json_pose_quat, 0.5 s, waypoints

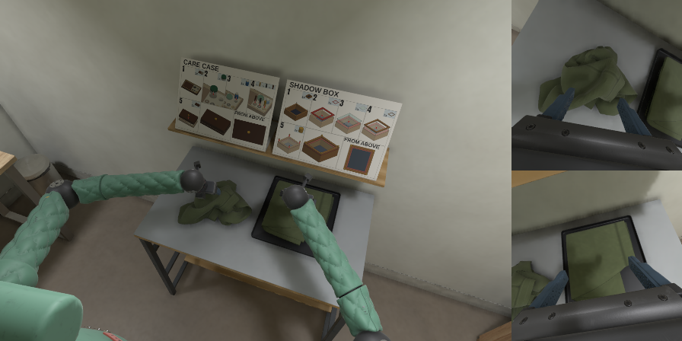R 861 -368 1024, 59 0 -81, -1 -100 0, 110. L 803 10 979, 45 -1 -89, 16 -98 9, 78. Base. Camera 86 -432 2101, 61 20 -77, 31 -95 1
{"right": {"position": [0.861, -0.368, 1.024], "rotation": [0.000, 0.951, -0.005, 0.310], "gripper": 0.110}, "left": {"position": [0.803, 0.010, 0.979], "rotation": [0.028, 0.969, 0.087, 0.230], "gripper": 0.078}, "base": [0.000, 0.000, 0.000]}

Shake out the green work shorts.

{"left": {"position": [0.771, 0.006, 0.955], "rotation": [0.084, 0.932, 0.251, 0.249], "gripper": 0.062}}
